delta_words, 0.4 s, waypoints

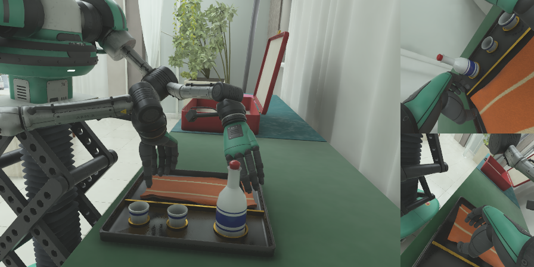R -104 289 628, 0 100 -1, 10 1 100, 50, tips 15 14 124, 21 80 125, 4 79 126, -12 80 122, -28 82 109. L 110 285 602, 32 95 -3, 11 0 99, 51, tips 15 -14 124, 21 -80 125, 4 -79 125, -12 -79 122, -27 -83 110. Base. Camera 351, 1 27 96, 100 -4 0

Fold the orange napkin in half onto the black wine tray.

R left 13 up 59 away 27 tipaway 0 open 7t500497500i500503500m500504500r499504500l500503500 L left 14 up 57 away 28 tipaway 0 open 6t500503500i500497500m500497500r499496499l500499500 B500500500
